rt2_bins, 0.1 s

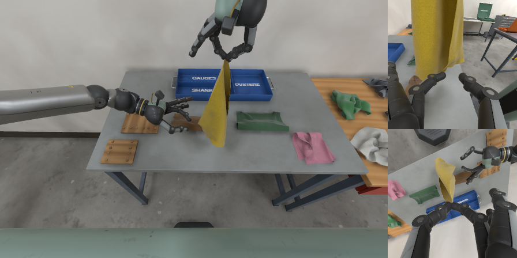R 509 -78 448, 17 7 -98, 30 95 12, 0, tips 0 -9 144, 23 78 145, 0 4 144, -23 78 145. L 493 30 193, -18 -92 -34, -98 18 1, 24, tips 0 22 145, 23 -103 129, 0 -20 147, -23 -102 129. Base. Head 0 54. Camera 127 1 670, 58 0 -81, 0 -100 0

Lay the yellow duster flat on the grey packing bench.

0 128 128 128 128 128 128 255 128 128 128 128 128 128 128 128 128 128 128 128 133 125 130 128 128 121 195 128 131 128 128 128 128 128 126 128 128 128 128 128 128 128 128 128
